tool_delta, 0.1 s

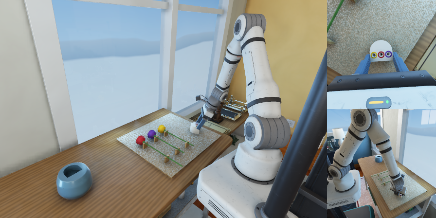R 231 560 972, -39 92 4, 11 1 99, 56. Camera 616, 2 43 90, 100 -4 0

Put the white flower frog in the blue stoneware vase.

R514498479499500501486
